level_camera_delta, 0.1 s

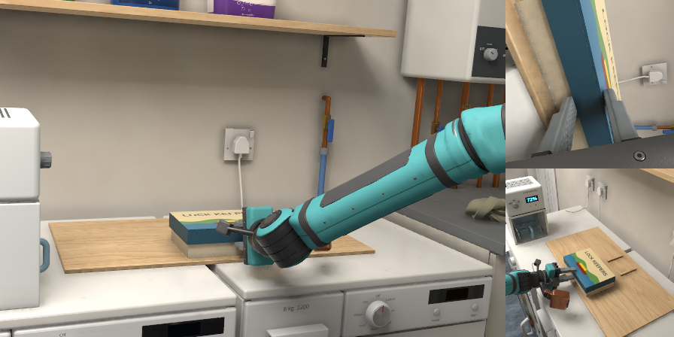R -1 369 1304, -36 25 90, -9 -97 23, 33. Base. Camera 428, 1 17 98, 100 -6 0

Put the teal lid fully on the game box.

R500504500500500500493 B500500500
